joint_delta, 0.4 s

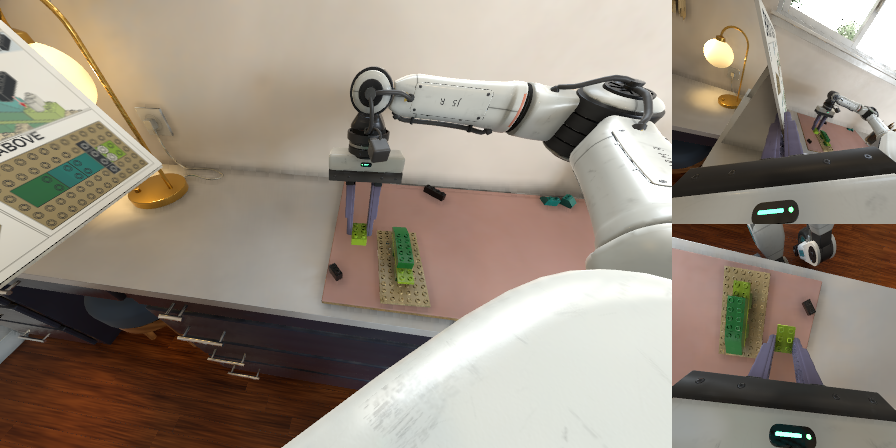R joints 98 58 -92 106 -75 94 84, 410 -257 81, -14 10 -98, 58 82 0, 31. L joints 105 121 -65 123 153 -64 -7, 317 329 385, 66 -72 -22, -56 -66 50, 3. Torso joints 268. Base. Camera 140 -41 439, 61 -36 -71, -50 -86 0

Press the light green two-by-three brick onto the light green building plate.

R529605531642537534549490 L505504493503505506493497 B500500500
